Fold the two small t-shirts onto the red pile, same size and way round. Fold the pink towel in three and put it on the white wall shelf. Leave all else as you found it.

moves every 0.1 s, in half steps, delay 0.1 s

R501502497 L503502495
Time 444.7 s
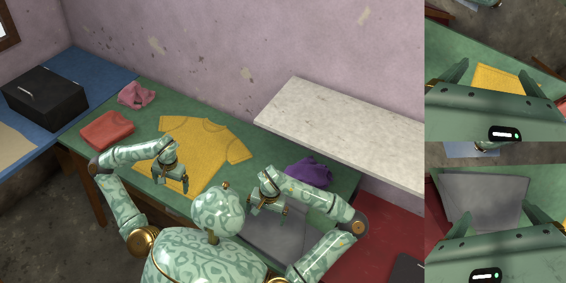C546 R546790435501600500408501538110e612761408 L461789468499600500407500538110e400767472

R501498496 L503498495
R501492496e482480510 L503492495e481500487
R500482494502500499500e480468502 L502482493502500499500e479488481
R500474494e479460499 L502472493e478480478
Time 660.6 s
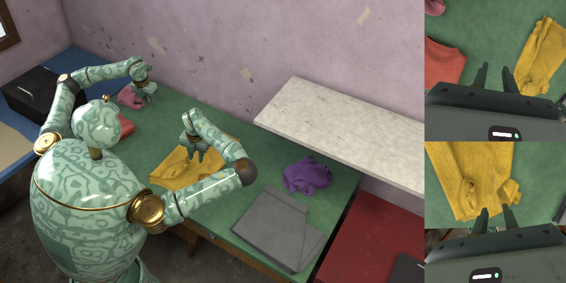C546 R485790503500600500591500458032e525737445 L435780573515599505586490450031e352741562

B516499434
B514499439
B511500449
B509500462
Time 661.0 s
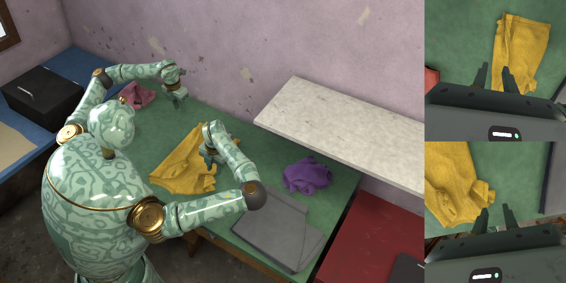C546 R502790487500600500581500441032e530737422 L467781566515599502575490434031e385741572

B506500478
B502500492
hold
hold
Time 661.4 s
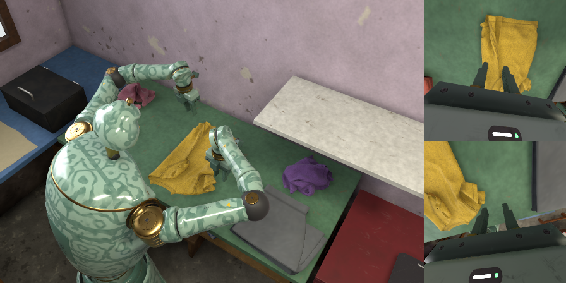C546 R507790482500600500577500437032e531737413 L476780563515599501571490430031e398741574

hold
hold
hold
hold
R496502501 L513504494502498499500
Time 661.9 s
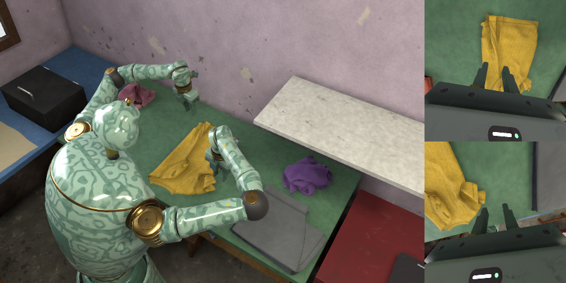C546 R506790482500600500577500437032e530737413 L476780563515599501571490430031e397741574

R494506502498498501500 L530512488506496500500
R492512502 L547520483510494499500
R491516505499498503500 L558524479510492499500
R489518506499496503500 L562528478512492498500
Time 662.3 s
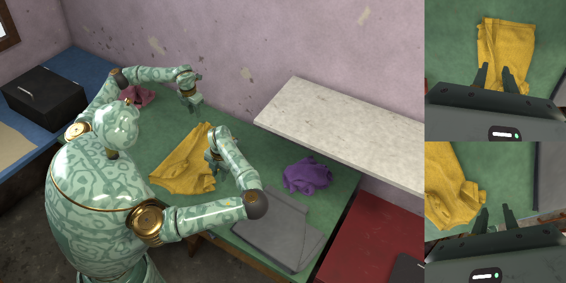C546 R505792483500600499578500437032e530738415 L482783561516599506573492432031e404742572

R489518506498496501500 L563532480512492498500
R489520506498498501500 L559534481512492498500
R490522508498498501500 L559534481513492496497
R490524508498498501500 L557536481513492496500
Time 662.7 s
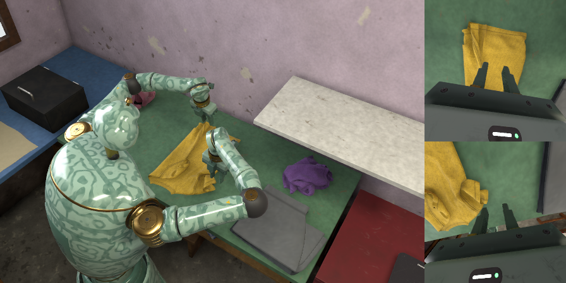C546 R503796484499600498579500439032e531740418 L496790556515598515577498436031e417744566

R488524508499496503500 L556538484512492498500
R487524506499496503500 L556540484510492499500
R489526506499498503500 L554540485510494497500
R488530508499498503500 L553542487507496496500
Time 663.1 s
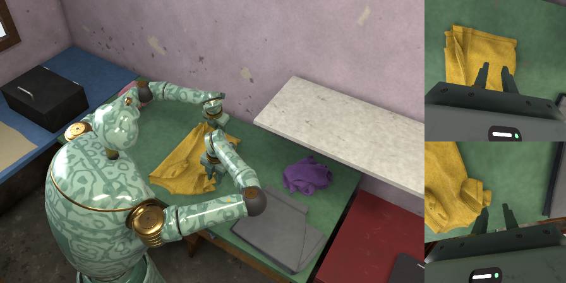C546 R501802486497600496581500441032e530743421 L508799553515596524581502441028e430748557

R487530511501496502500 L551546488505496496500
R488528508501496502500 L546544492504496499500
R490526508 L540538493504496499500
R491520505501498502500 L530528495
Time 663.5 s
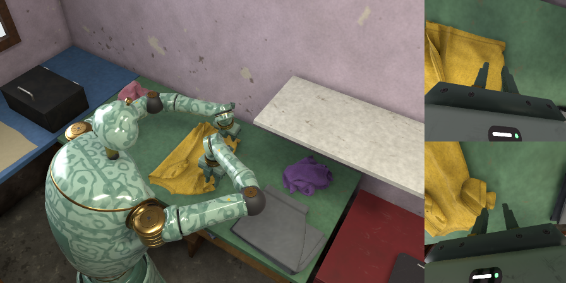C546 R499809488496600495582501443032e530748424 L520809550515594529583504444028e440754547

R493514504 L518520496501500497500
R496506501 L508510499501500497500
hold
hold
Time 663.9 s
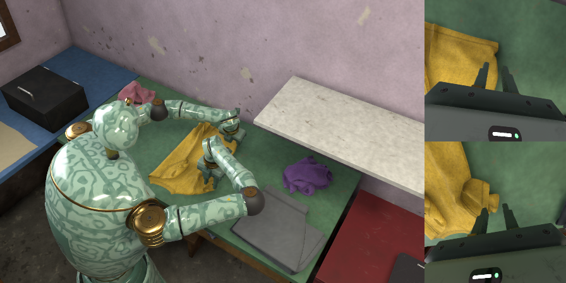C546 R497812489495600495583502444032e530750426 L524814549516594530583504445028e444757542

hold
R500504500 L500504500
R502512499500500500497 L500510500
R504518499 L501514502
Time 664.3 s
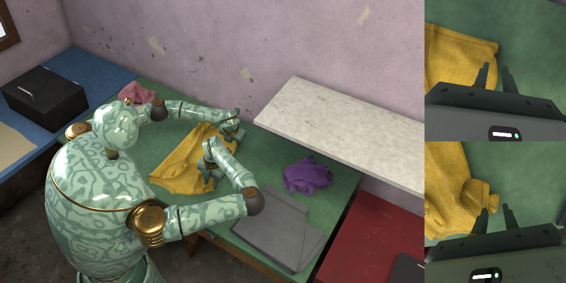C546 R497813489495600496583502444031e530750425 L525815549516594530583503445028e444758542

R506522500 L499518504
R504520501 L499520503
R502518499 L499518503
R502514499 L501512502
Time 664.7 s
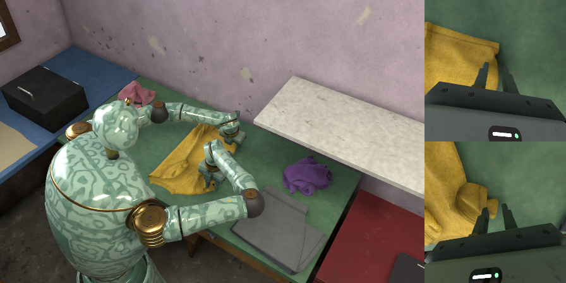C546 R499818489495600496583502444029e530753425 L525819550516594530583503445028e444760541

R502508499498500501497 L500506500
R502504499 L499502498
hold
hold
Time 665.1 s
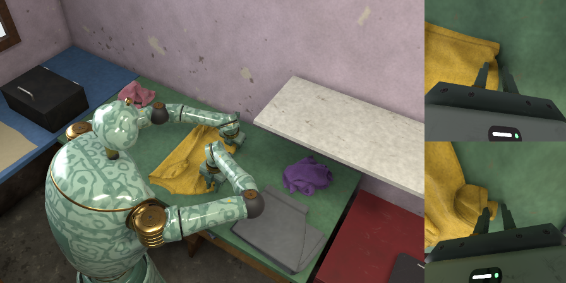C546 R499820489494600495583502444026e530754426 L525821550516594530583503445028e444761541

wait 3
L498500501
R497500499
R497502499 L501502502
R499504498 L501502502
L500502500
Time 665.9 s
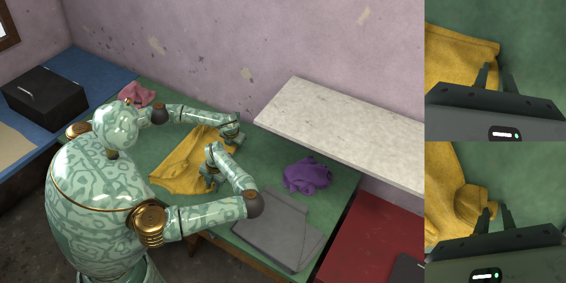C546 R499820489494600495583502444026e530754426 L525821551516594530583503445028e444761541

R500502500 L500502500
R498502501 L500502500
R497502499 L500502500
L500502500
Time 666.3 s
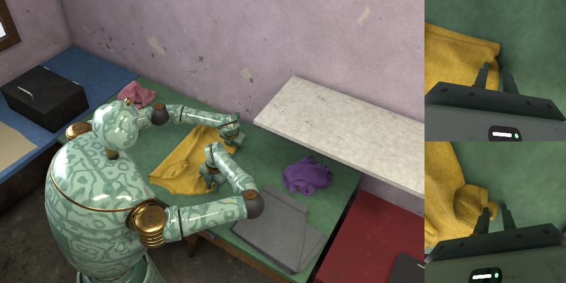C546 R499821489494600495583502444026e530755426 L525822551516594530583503445028e444762540

R499502498 L500502500
R500502500499500498496 L499502503499498498495
L499502503
R499502498500500500500 L500504500500500500500
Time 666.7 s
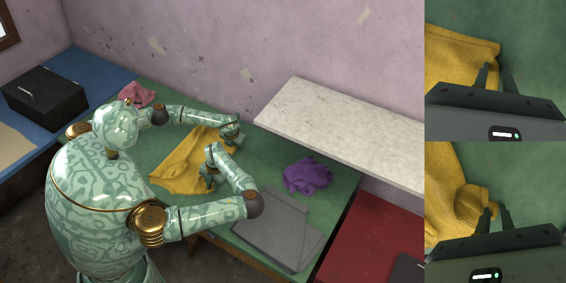C546 R499821489495600495583501444022e530755426 L525823551517594530584503446023e444762540

R499504498
L500504500
R500502500
L500502500
hold
L500504500
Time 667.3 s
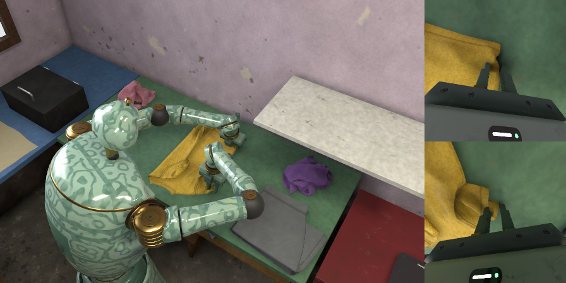C546 R499821489494600495583502444022e530755426 L525823551516594531584503445023e444763540

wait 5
R499504498 L500502500
hold
L500504500
R500502500
hold
hold
R499504498
hold
hold
R500502500
hold
hold
R499504498
hold
hold
hold
R500502500
hold
hold
R499504498
L500502500
hold
L500504500
hold
hold
hold
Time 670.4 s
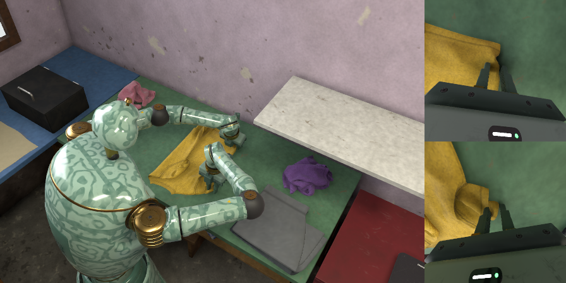C546 R499821489495600495583502444022e530755426 L525823551516594531584503445023e445763540

hold
hold
R500502500
hold
R499504498
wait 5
R500502500500498500495 L500504500500500500490
L500504500500500500490
R502504499 L500504500498500501504
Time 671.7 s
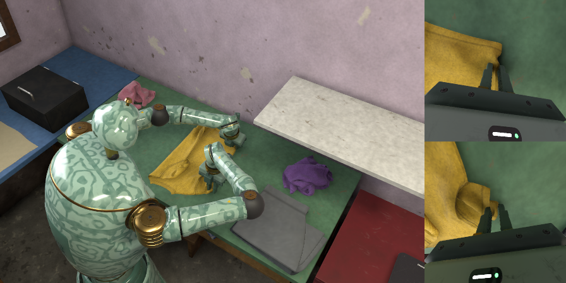C546 R499821489494600495583502445017e530755426 L525823551516594531584503445014e445763540

hold
hold
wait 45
R499502498497502499493 L498506501500500500492
hold
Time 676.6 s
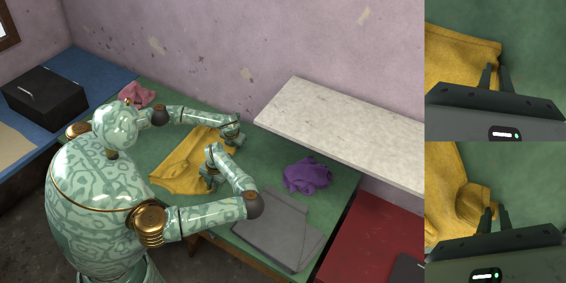C546 R499821489494600496583502445017e530755426 L525823551516594530584503445018e445763540

R502504499500500500493
R502504499 L500504500
L500504500500500500494
hold
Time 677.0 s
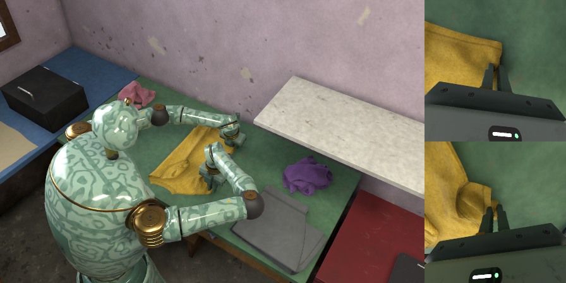C546 R499821489494600495583502444010e530755426 L525823551516594530584503445010e445763540

L498504501500500500509
hold
hold
hold
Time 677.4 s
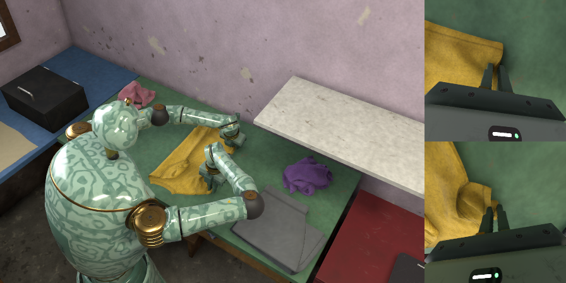C546 R499821489494600495583502444010e530755426 L525823551517594531584503445012e444763540

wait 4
L501506502
hold
L498504501
hold
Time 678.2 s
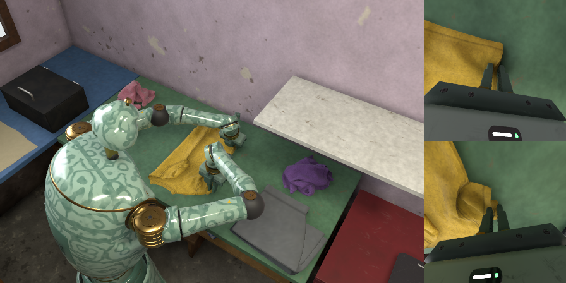C546 R499821489494600495583502444010e530755426 L525823551516594531584503445012e445763540

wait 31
R500502500
R500502500499500498495 L501506502500500500494
R502504499499500498495 L500504500500500500494
L498504501
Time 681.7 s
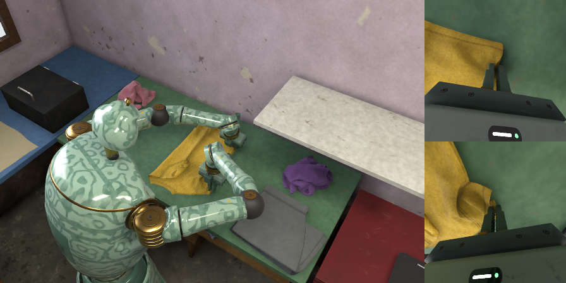C546 R499821489495600495583502444003e530755426 L525823551517594531584503445004e445763540

L498504501498500501495
hold
R500502500 L500506500
hold
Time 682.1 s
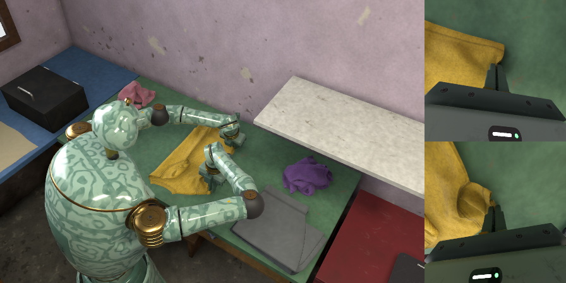C546 R499821489495600495583502444003e530755426 L525823551517594530584503445002e444763540

L500504500
R500504500
hold
hold
hold
hold
hold
hold
hold
hold
hold
hold
hold
hold
hold
hold
hold
hold
hold
R502502499
hold
R500504500
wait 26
R498492501 L498500501499500498500
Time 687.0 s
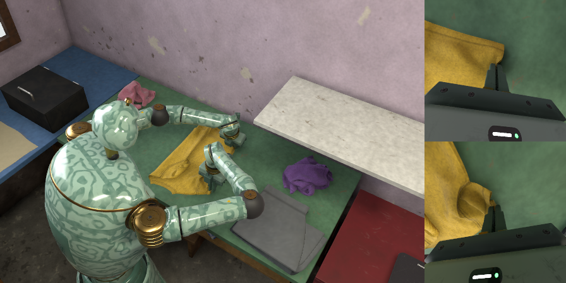C546 R499821489495600495583501444003e530755426 L525823551516594530584503445002e445763540

R496482501497500499500 L497494503499500496500
R493472504497500497500 L495486504499502496500
R488462508497500497500 L493480504498502494500
R483460507495500497500 L491480505496502493500
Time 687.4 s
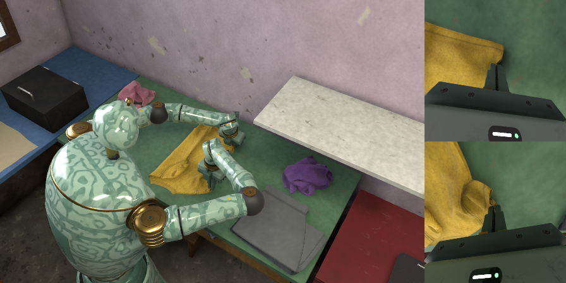C546 R498816490496600494583500444003e530752427 L525821552519594529583500444002e443762543

R484464509495500497500 L489482506496502493500
R483468512497500497500 L489482506498504494500
R480472511497500497500 L489484506498504494500
R478476511497498497500 L489486506496502493500
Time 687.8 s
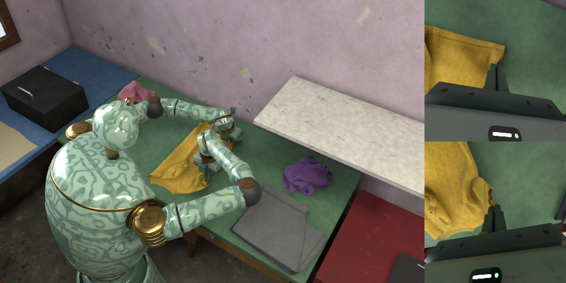C546 R494808492499600491583496444003e528747432 L523817553524593527582495443002e438760549

R477478514497498497500 L488488508496502493500
R476480516497500497500 L486490509496504493500
R472480517497500497500 L486490509494504494500
R468482517497500497500 L484492509494504494500
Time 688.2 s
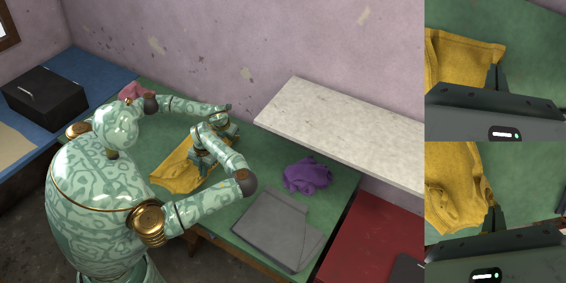C546 R489804495501599488583492445003e525743438 L520814555530593523580489441002e433760555

R466484519498500494500 L482492510495504491500
R464486520498500494500 L482492510495504491500
R464488520497500497500 L483492512494504494500
R468492519497498497500 L484494509494502494500
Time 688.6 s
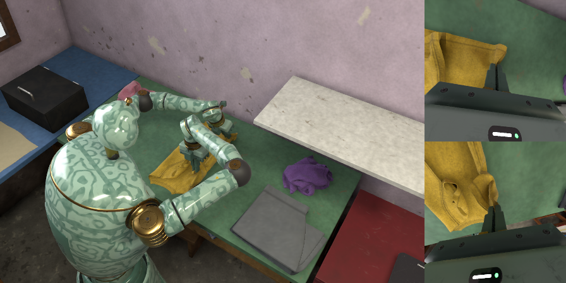C546 R481800500505599486583488445003e520740446 L516813557536591518577482439002e426762561

R470494518499498496500 L484496509496502493500
R470498516499500496500 L484500509496504493500
R470502516499500496500 L486502509496504493500
R472506517499500496500 L486502509496504493500
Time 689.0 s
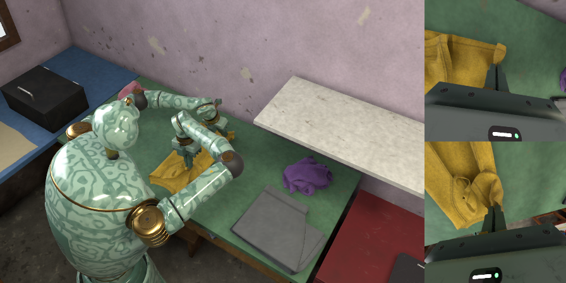C546 R475800504508598484583485446003e514739453 L513812560541590514575475439002e420763565

R471510516497500497500 L484504509496502493500
R471514516497500497500 L486506509496502493500
R471516516499500496500 L486508509496504493500
R473520515499498496500 L486512509496504495500
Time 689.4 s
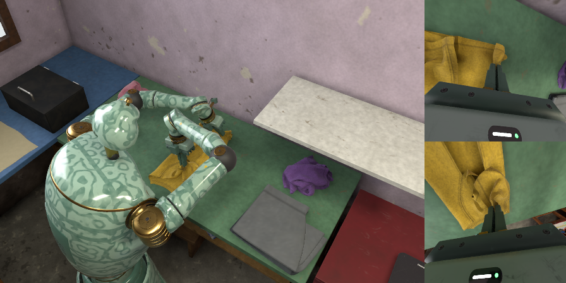C546 R468802507510598482582482446003e508739460 L510814562546588510572470438002e414766568

R471524516 L486512509496502495500
R471526516497500497500 L486514509496502493500
R473528515 L486516509496504493500
R477528512499500496500 L485516507496504495500
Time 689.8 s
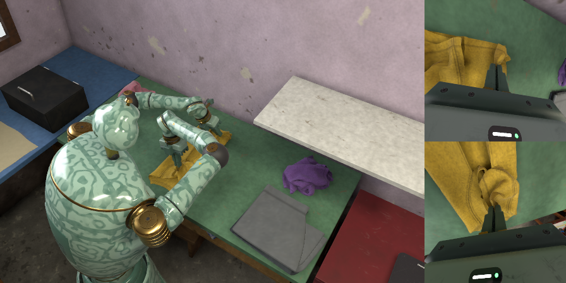C546 R462808511513597480582478447003e502742466 L507817564550586507569465437002e409770570

R480526511 L489512506496502495500
R484520509499500498500 L493510504
R489514506 L495508504499502496500
R494508502
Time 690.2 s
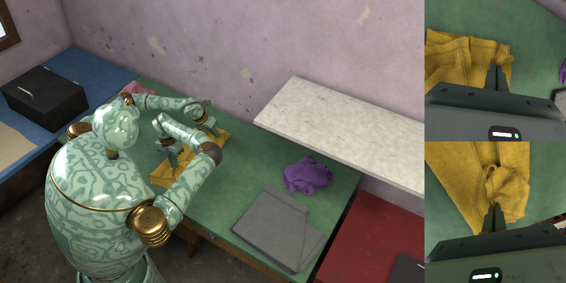C546 R458813513515597479582476447003e497746470 L505820565553585504567461437002e404773571

hold
hold
hold
L499500498
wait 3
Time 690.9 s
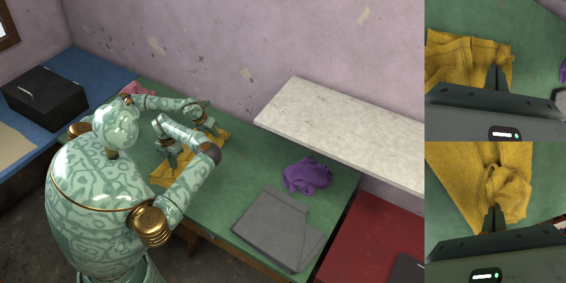C546 R458814514515597479582476447003e496747471 L505820565553584503567460437002e403774571

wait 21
R499498498499500498521 L500498500500500500522
hold
hold
hold
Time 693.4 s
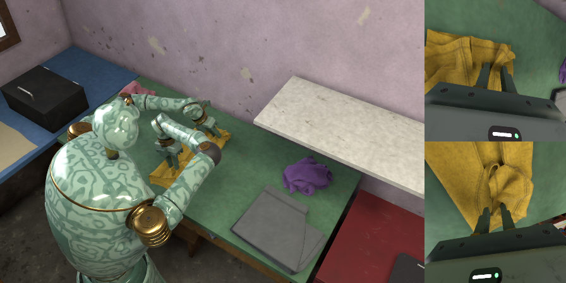C546 R458814513515597479581476447024e496746471 L505820565553584503567460437024e404773571

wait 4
R486498509500500500503 L487496506500500500503
R474494517501500502505 L475490514501498502504
R477482514506500504500 L468478517502496506500
R490466508509500508500 L467464515506496511500
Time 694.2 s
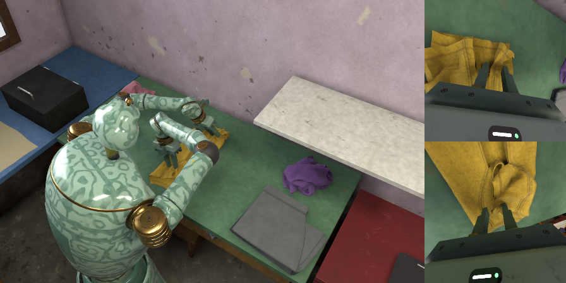C546 R455814515515597479582476447029e494746473 L502819567553585504567461437028e401773572

R496450501513500513500 L471452509509494516500
R499440498513500515500 L473444509508492518500
R505448496510502511500 L471446507503494516500
R506460494506502506500 L466456507497494511500
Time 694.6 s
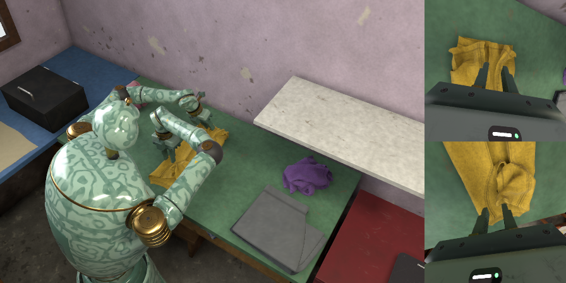C546 R454803516506599487583488446029e498743469 L496810570544589511574471439028e400764574

R508466491506500504500 L461460504495492510500
R511468488506500504500 L459460503493492511500
R516470484506500504500 L457462497493492511500
R520472483506500504500e527496474 L454464496494492508500
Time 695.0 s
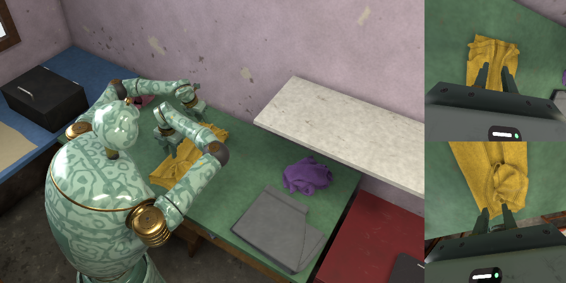C546 R456795515502600493583494445029e504739464 L487800571535593510579476444028e397757575

R523474480505500503500e529496472 L449466493492494509500
R526476477505500503500 L447466492493494511500
R529478474506500504500 L444470489493492511500
R531480473506500504500 L441472488492492509500
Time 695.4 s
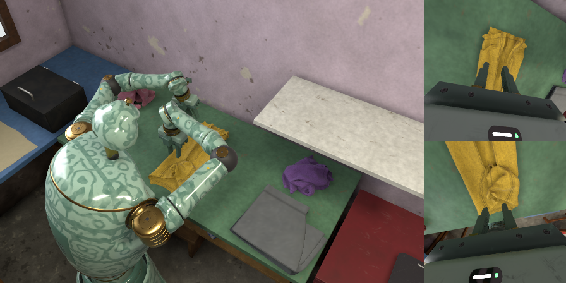C546 R461790510499600497583499445029e510738458 L477793570528596507584479449028e390752576

R532484471505500503500 L437474487492494509500
R534486468505500503500 L434478486493494511500
R534490470503500503500 L438482484494494508500
R531496473503500503500 L445488486496494508500
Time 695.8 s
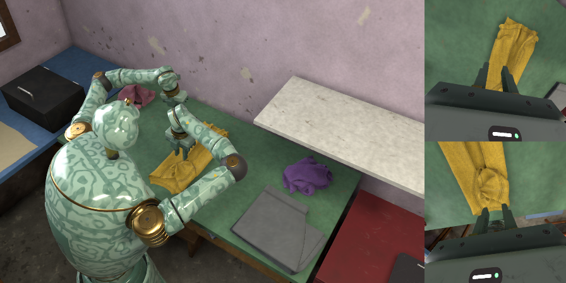C546 R469786504496600502583504445029e518737448 L463787567522598503588482455028e381749577

R525498479503502503500 L456492489496496506500
R516498484 L470494491496498506500
R508498491500500500500 L484498495
hold
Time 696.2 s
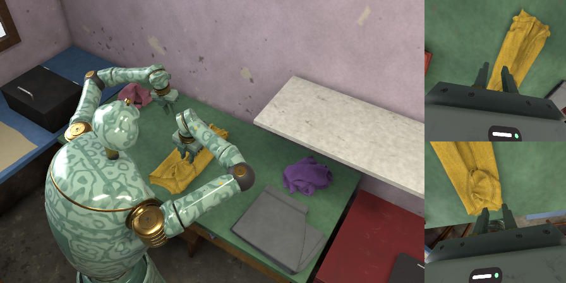C546 R474786500494600504583508444029e523739440 L453785565518598501590484459028e375748577

hold
L500498500
hold
hold
B498501505
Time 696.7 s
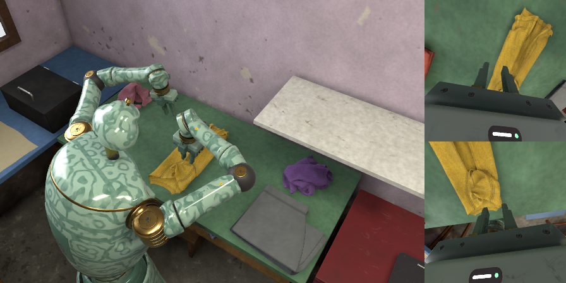C546 R475785499494600504583507445029e523738440 L453785565517599501590485459028e374748577

B491504519
B482507536
B475510549
B473510553
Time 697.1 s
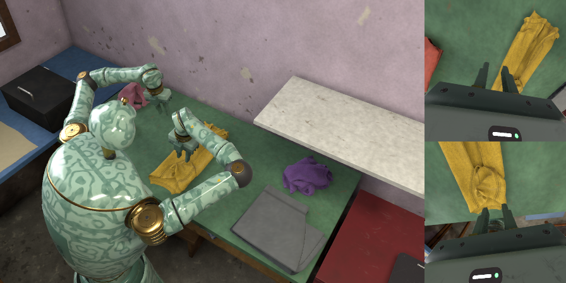C546 R467786503493600504586508449029e518738446 L442785567516599502592485464028e362748574

R499500498 B476509547
B484506532
B493503514
hold
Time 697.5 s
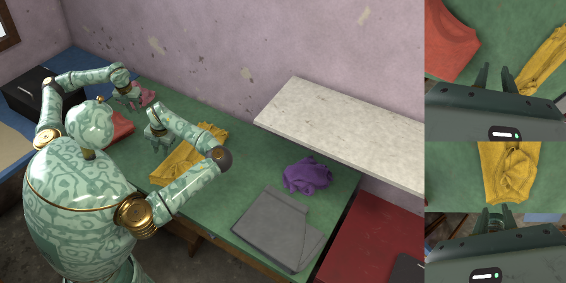C546 R446785508494600503592507462029e505738460 L412785568517598504596484477028e333748565

hold
hold
hold
hold
